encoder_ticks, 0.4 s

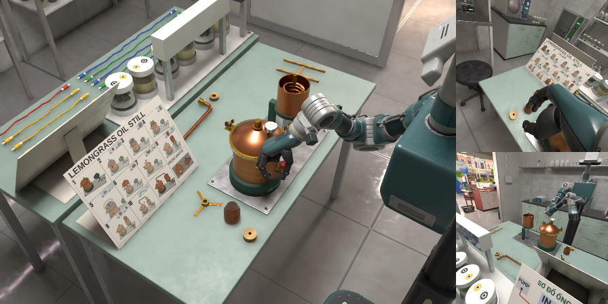R joints 34 15 -45 129 35 -100 43, 390 91 273, -17 20 -96, 87 49 -5, 25, tips 15 27 125, 24 66 125, 6 67 126, -10 40 66, -21 39 59. Torso joints 795. Base. Camera -18 828 1250, 42 -54 -73, -80 -61 -1
2438,2214,1538,3515,2442,914,2540,25,15,27,125,24,66,125,6,67,126,-10,40,66,-21,39,59,795,0,0,2048

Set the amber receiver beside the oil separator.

2415,2198,1513,3514,2364,921,2593,55,15,10,125,24,84,125,6,83,126,-10,40,66,-21,39,59,795,0,0,2048
